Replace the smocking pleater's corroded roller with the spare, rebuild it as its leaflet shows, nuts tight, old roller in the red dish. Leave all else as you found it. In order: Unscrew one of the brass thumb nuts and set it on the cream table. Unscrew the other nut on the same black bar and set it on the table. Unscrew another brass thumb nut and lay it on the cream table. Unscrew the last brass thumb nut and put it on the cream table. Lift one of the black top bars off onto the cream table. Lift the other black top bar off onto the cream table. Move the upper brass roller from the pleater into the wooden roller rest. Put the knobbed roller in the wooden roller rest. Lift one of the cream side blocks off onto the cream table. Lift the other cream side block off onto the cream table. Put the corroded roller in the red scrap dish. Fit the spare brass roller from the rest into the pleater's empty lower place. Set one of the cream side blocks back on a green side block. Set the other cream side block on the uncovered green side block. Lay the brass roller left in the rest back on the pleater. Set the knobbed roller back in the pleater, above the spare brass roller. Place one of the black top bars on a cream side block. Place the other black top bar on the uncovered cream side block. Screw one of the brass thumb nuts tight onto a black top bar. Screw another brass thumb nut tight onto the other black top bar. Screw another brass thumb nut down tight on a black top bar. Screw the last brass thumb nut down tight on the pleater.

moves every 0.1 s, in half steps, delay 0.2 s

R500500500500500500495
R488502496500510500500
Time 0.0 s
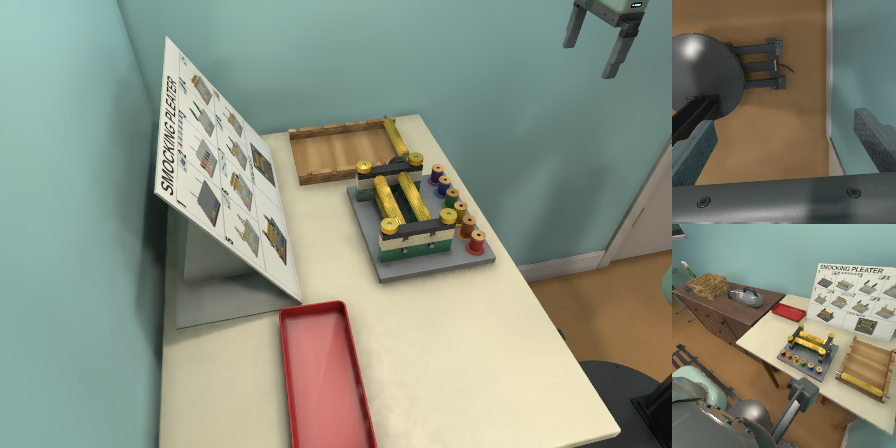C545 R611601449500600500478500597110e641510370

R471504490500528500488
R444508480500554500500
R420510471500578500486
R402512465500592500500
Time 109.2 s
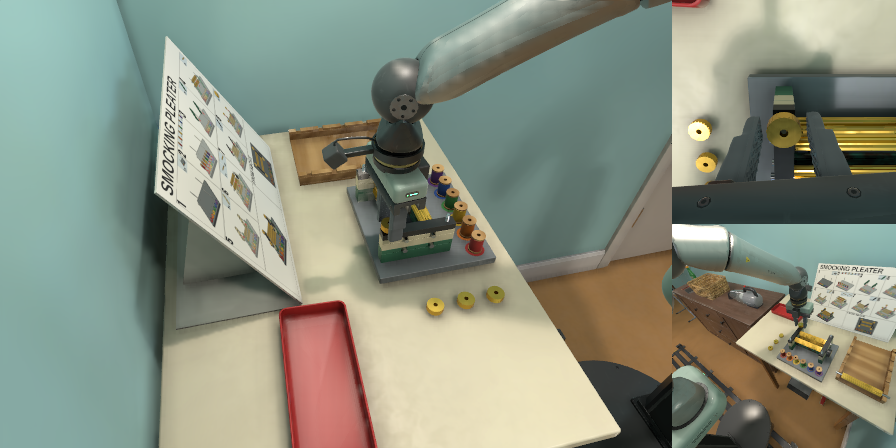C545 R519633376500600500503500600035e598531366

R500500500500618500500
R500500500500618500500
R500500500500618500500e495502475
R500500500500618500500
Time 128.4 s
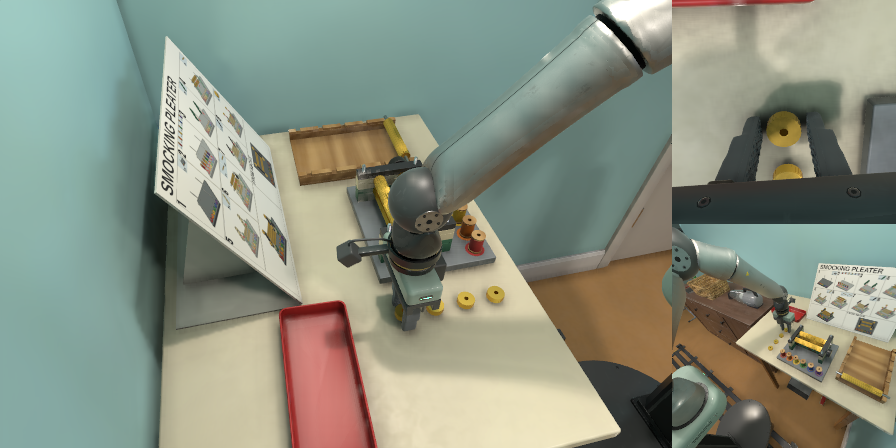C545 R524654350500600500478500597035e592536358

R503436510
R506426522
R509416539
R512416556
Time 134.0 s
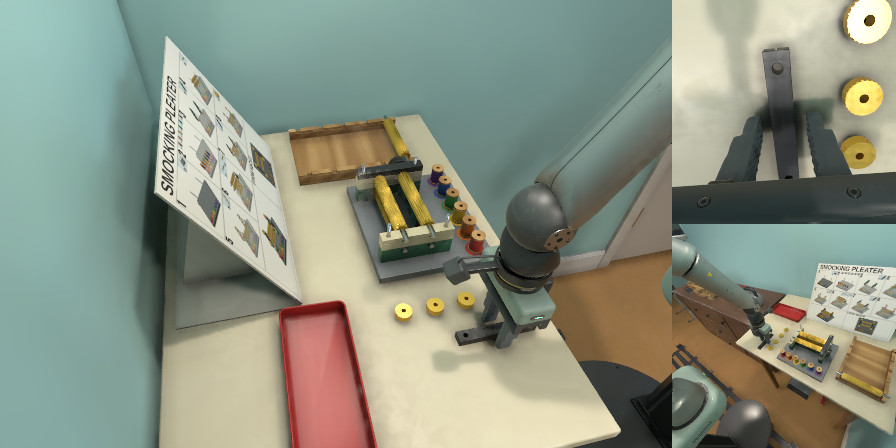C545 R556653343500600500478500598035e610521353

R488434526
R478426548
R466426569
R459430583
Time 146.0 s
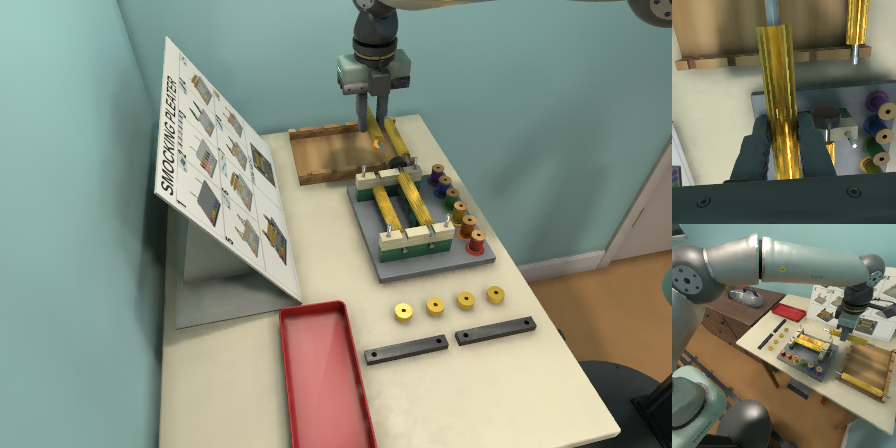C545 R512621433500600499598500521021e586551386

R482522555
R488526523
R493514504
hold
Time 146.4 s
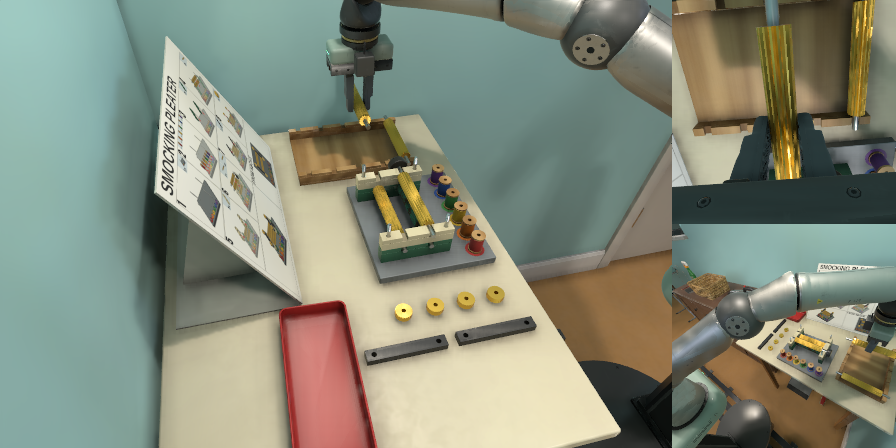C545 R508626449500600499598500520021e582567398

hold
R500496500
R498500501
R498512501
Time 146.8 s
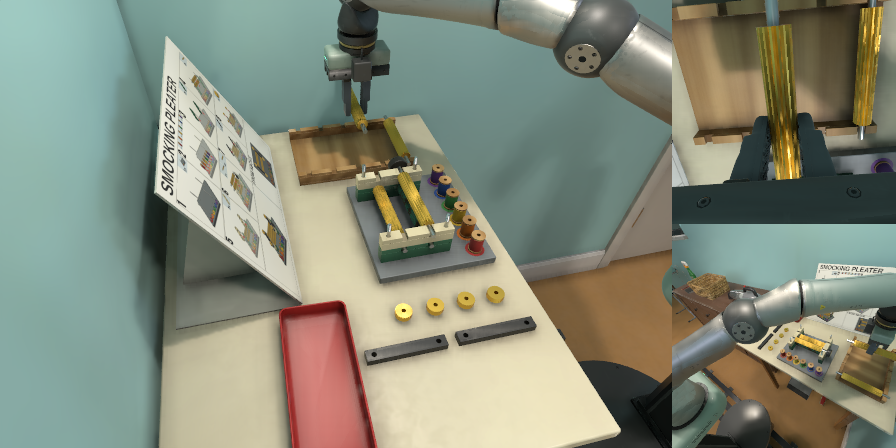C545 R508627449500600500598501520021e582568398

R497528502
R496548505
R494564506
R494566506
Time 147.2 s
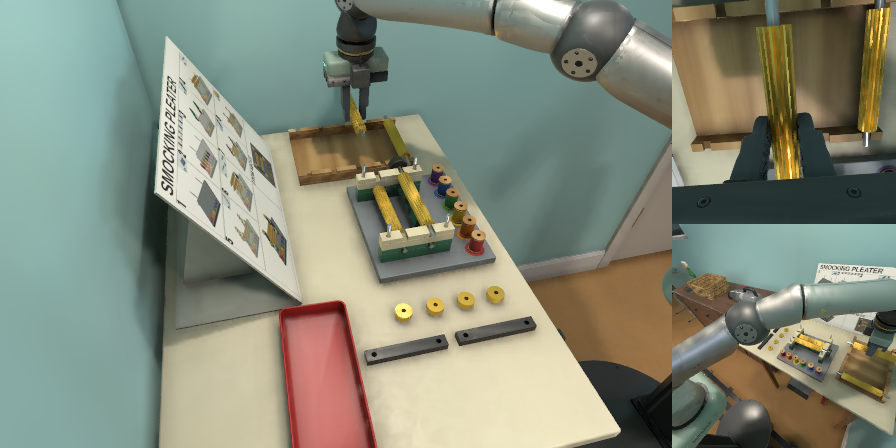C545 R507635450500600500598500520021e581571398

R497560502
R498544501
R500530500
R500518500
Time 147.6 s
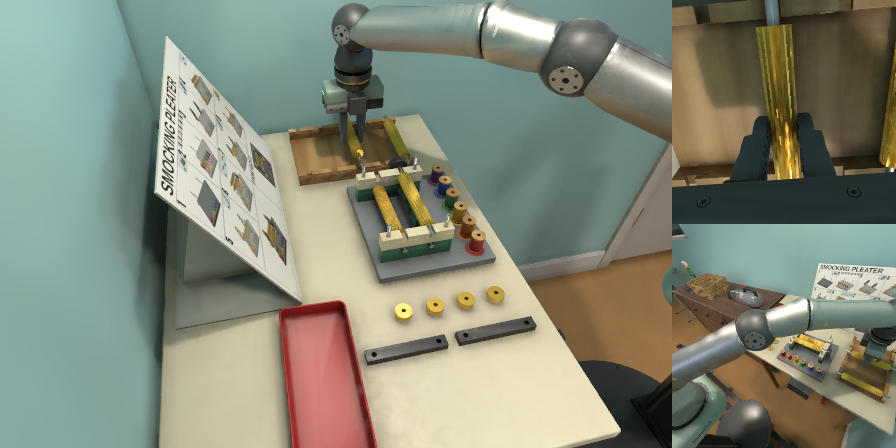C545 R506648451500600500598500520021e580577399

R500514500
R500508500
hold
hold
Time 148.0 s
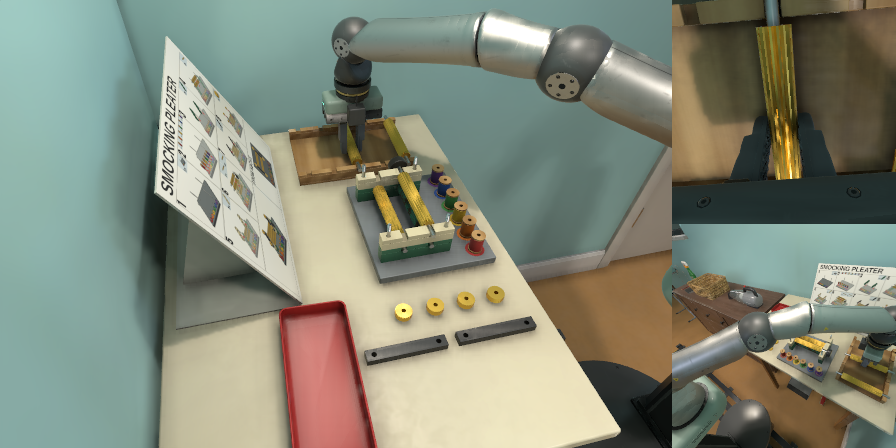C545 R506650451499600500598501520021e579578399

R500502500502502499514
hold
R500502500500500500500
hold
R500494500
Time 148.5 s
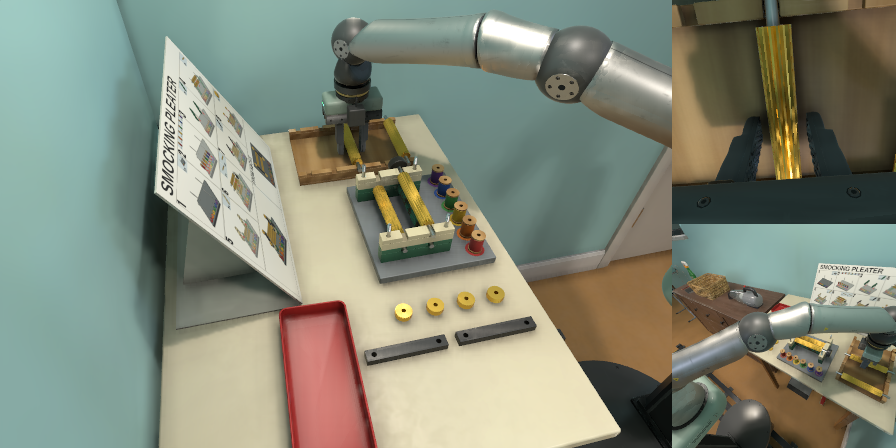C545 R506651451500600500598500520035e579578399

R500486500
R500476500
R500468500
R504452488
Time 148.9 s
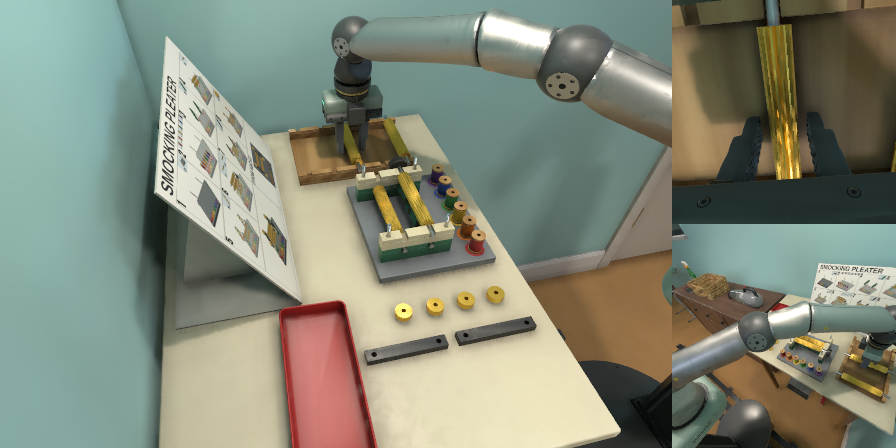C545 R506648451500600500598500520035e579577399

R517434469
R526424442500498500500
R537426422
R546436405
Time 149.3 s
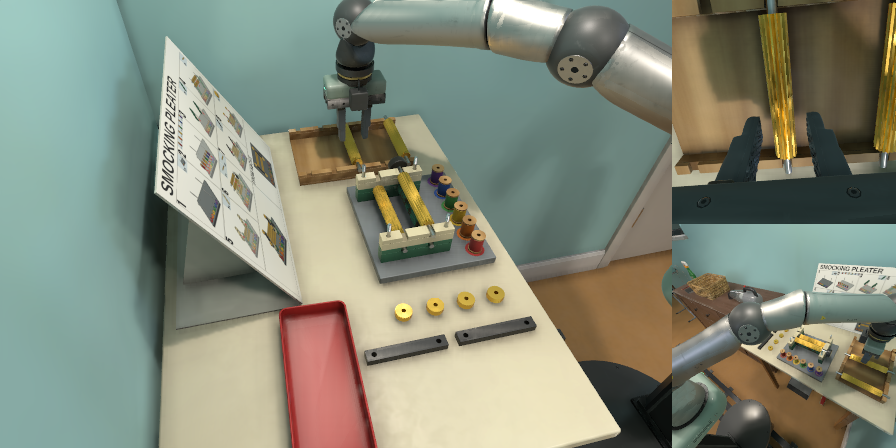C545 R509635444499600500598501520035e583561393

R550448396
R554466391499498498500
R555482388
R553494389
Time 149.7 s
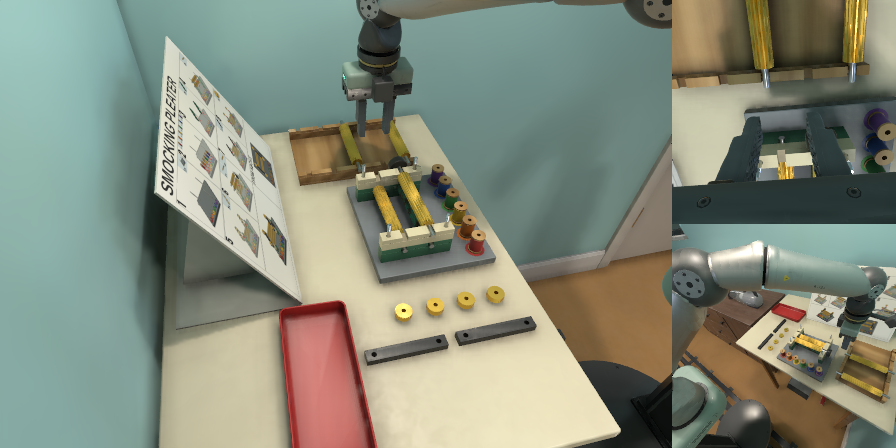C545 R520623422499600500598501521035e593537376

R550500396
R541500417
R529500443
R516502467
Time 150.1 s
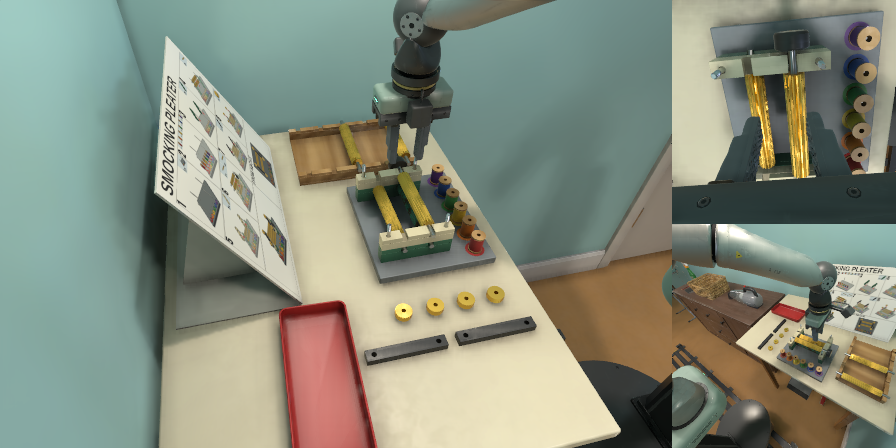C545 R529622401499600500598501522035e604525364

hold
hold
hold
R500500500
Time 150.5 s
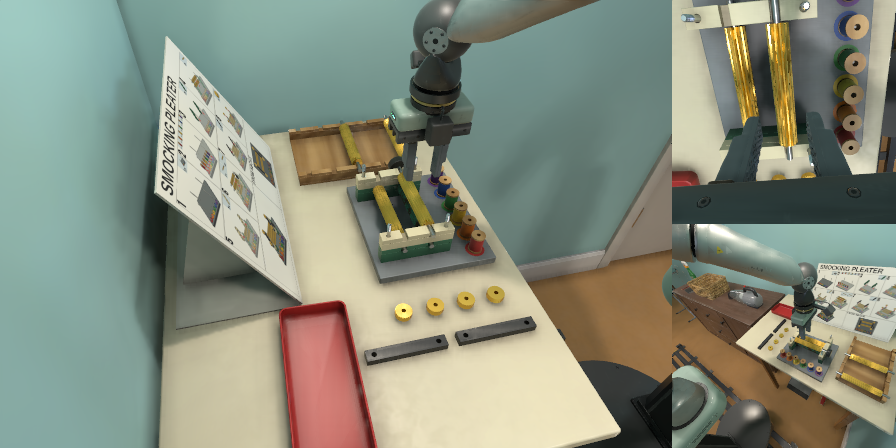C545 R532623396500600500598500522035e606524362

R500508500
R500524500
R500540500
R499552498
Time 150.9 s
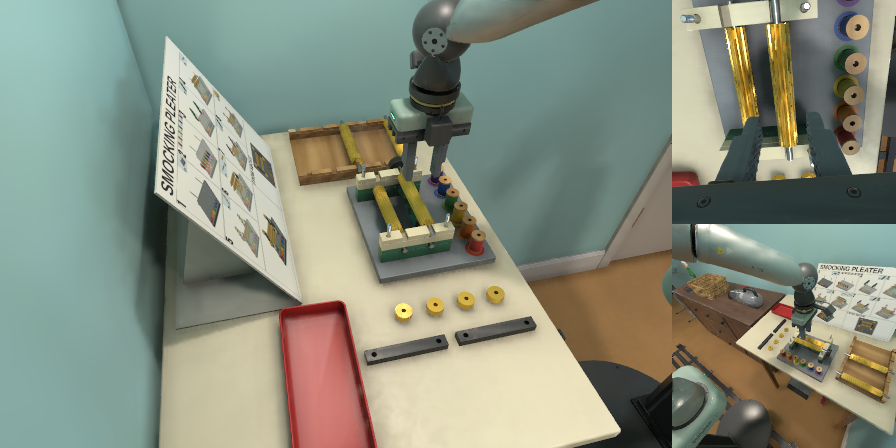C545 R532624396500600500598500522035e605524362

R499552498
R500548500
R501538502
R500526500
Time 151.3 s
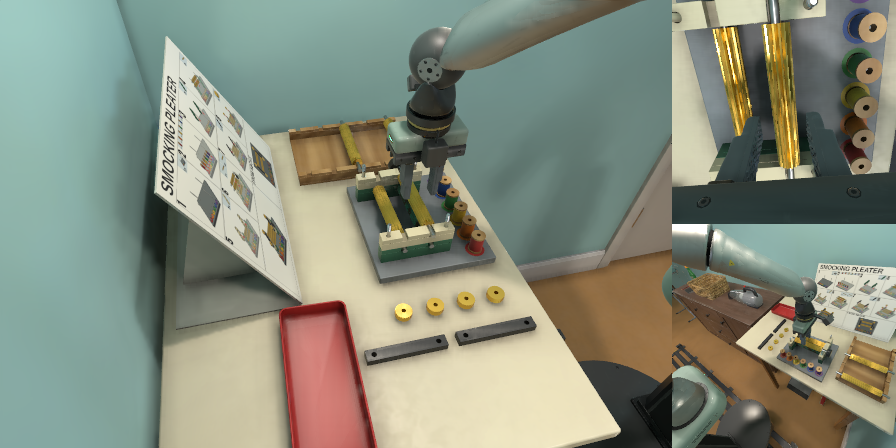C545 R532636395500600500598500522035e601528363

R500514500500500500493
R500506500
hold
hold
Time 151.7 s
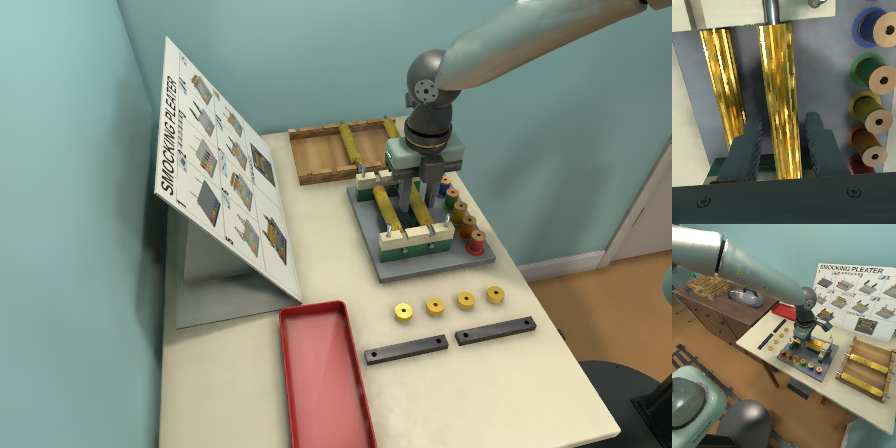C545 R532640396500600500598500522028e599529363

R500500500500500500472
hold
hold
hold
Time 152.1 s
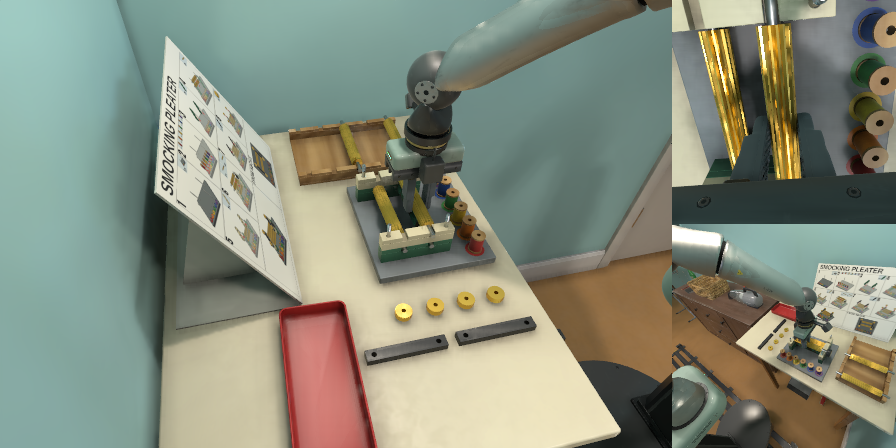C545 R532640395500600500598500522021e599529363

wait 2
R500478500
R500456500
R500436500
R499428505
R493432527
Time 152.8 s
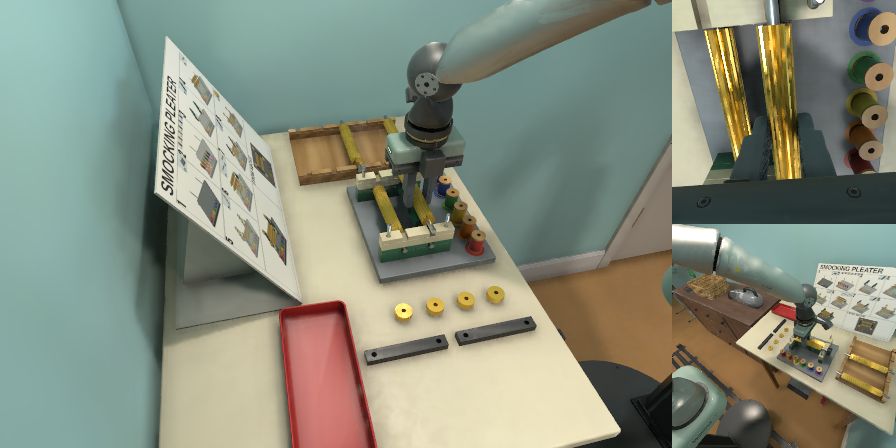C545 R532632395500600499598500521021e602527363

R486448555
R478470588
R474490609
R473498619502502499500
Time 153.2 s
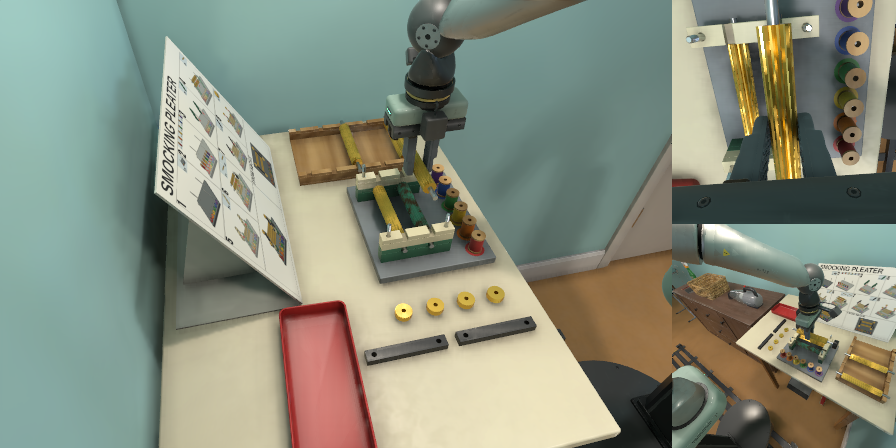C545 R530621404500600499598500522021e602527367

R471498620503502501500
R470498618501502502500
R471500615
R473506607
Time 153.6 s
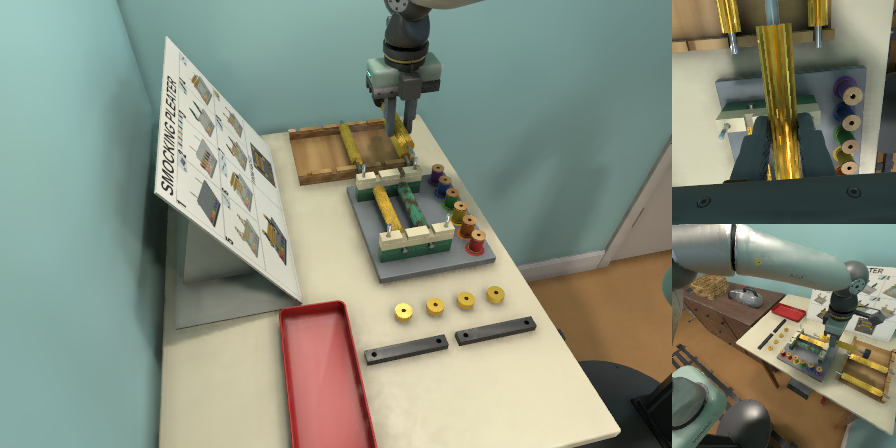C545 R523621433500600499598500521021e593539381

R477512590
R485522558503502501500
R494526525
R496516505
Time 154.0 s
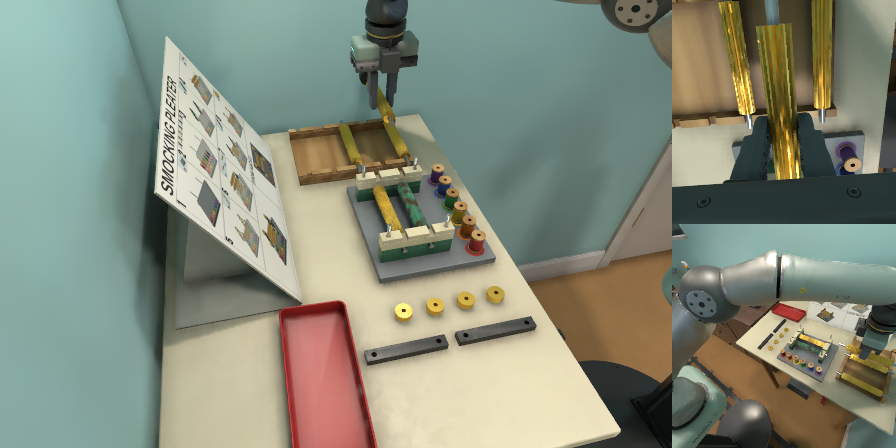C545 R519625452501600499598499520021e588555395

R500504500501500502500
hold
hold
hold
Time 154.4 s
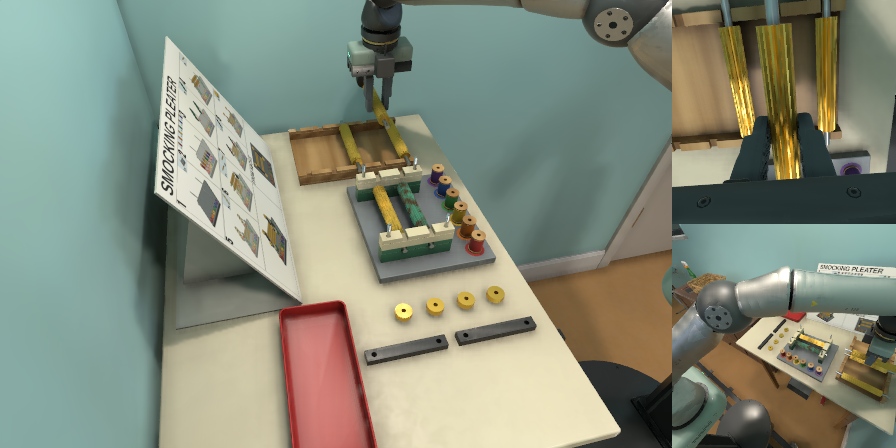C545 R518627453500600500598500520021e587556396

hold
R498510501
R498528501
R500550500
R500564500
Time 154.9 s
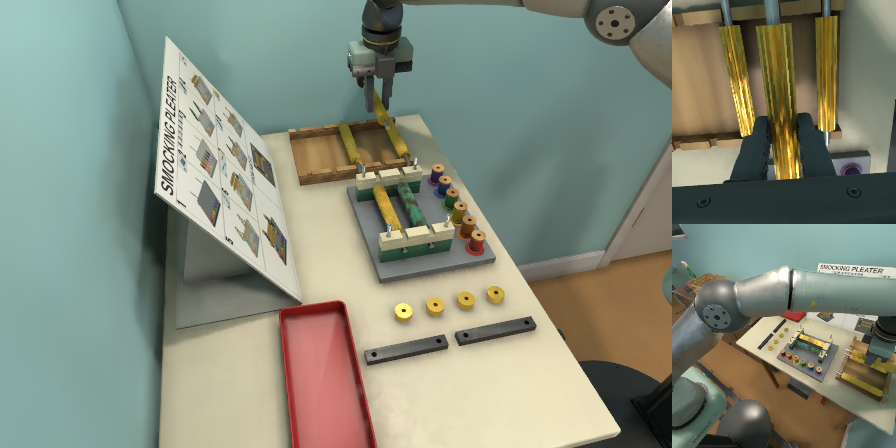C545 R518630453500600500598500519021e587557396

R500566500
R501560502
R501544502503498501500
R500530500
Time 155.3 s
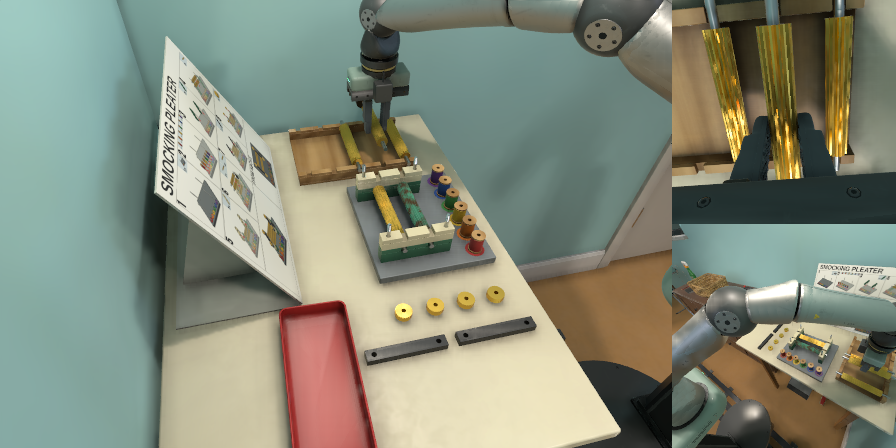C545 R518643453500600500598500520021e585561397

R499518498
R500514500
R500508500
hold
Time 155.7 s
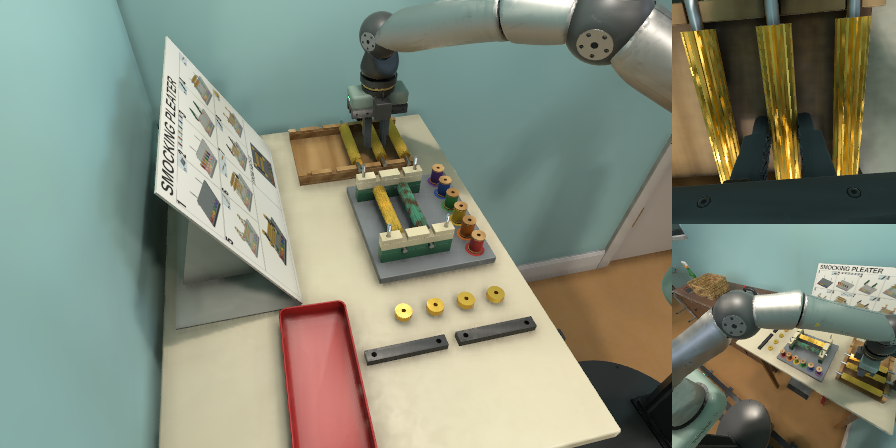C545 R518650453500600500598500520021e584563397

hold
R501502502500500500514
hold
hold
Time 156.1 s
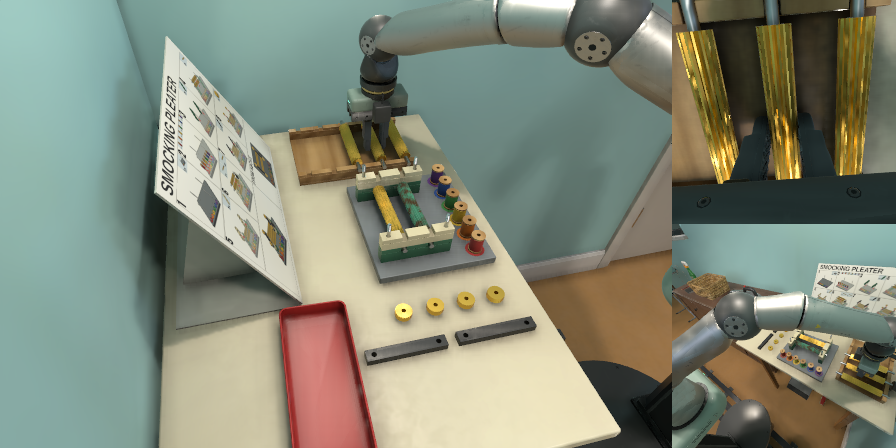C545 R518650453500600500598500520030e584564397

hold
R500494500
R500486500
R500476500
R500468500
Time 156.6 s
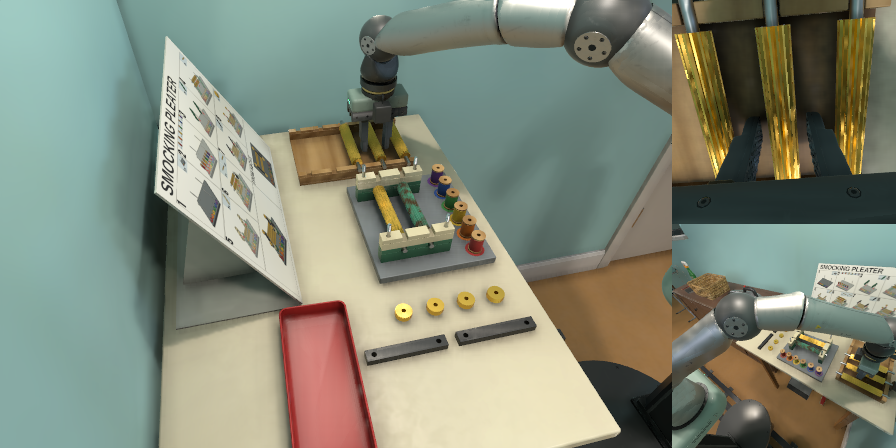C545 R518649453500600500598500520035e584563397

R501454490500480500500
R502440473500444500500
R505432450500418500500
R507436430500406500500
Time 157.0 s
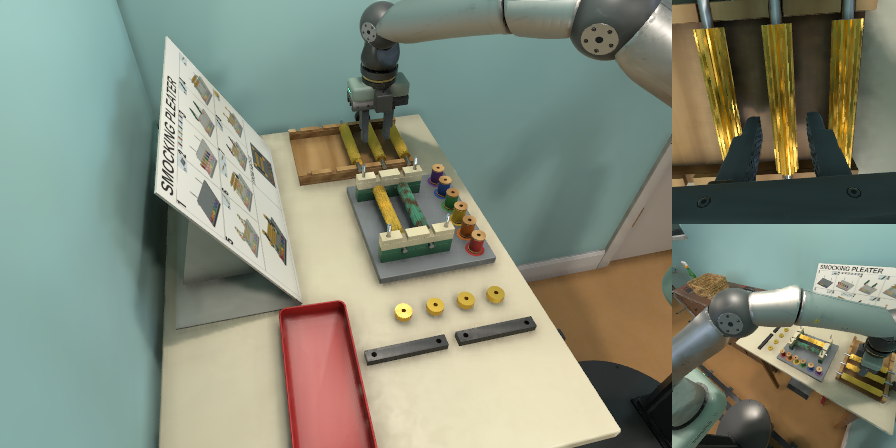C545 R518641452500600500595500532035e586557395

R508442416499400498500
R510450411499400498500
R510462411500402500500
R510474411500406500500
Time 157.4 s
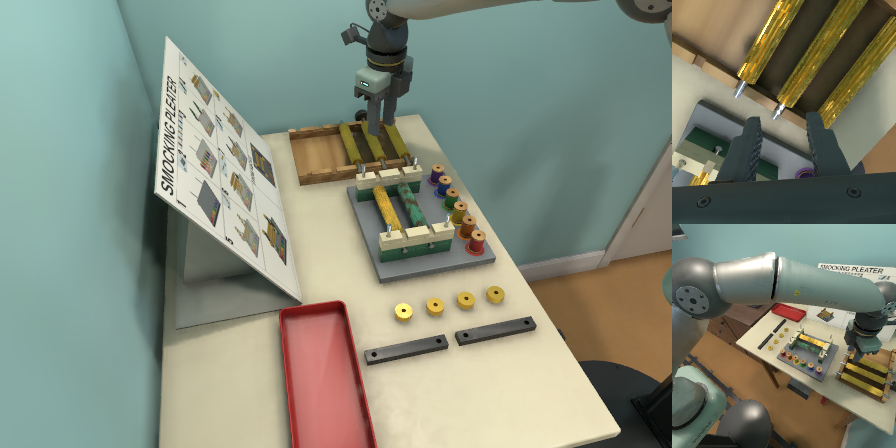C545 R520627433500600500542500591035e594542387

R508484423500420500500
R504492444500444500500
R504498467499468498500
R501502486499486498500
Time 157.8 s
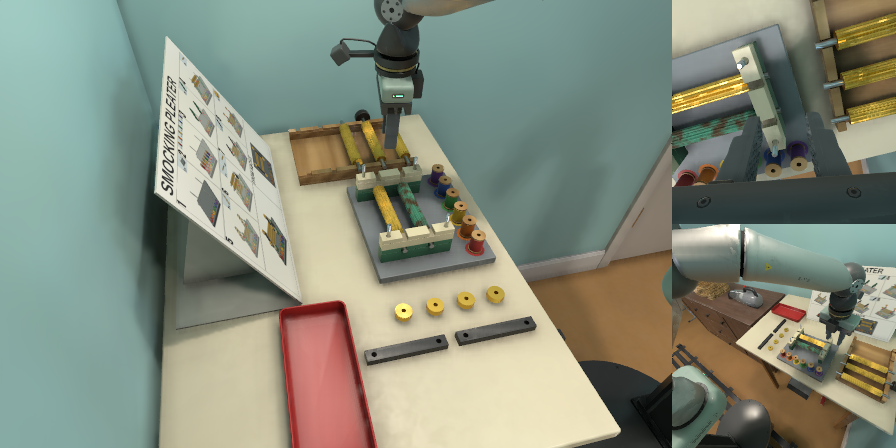C545 R522622418499600500487500599035e600533382

hold
hold
hold
hold
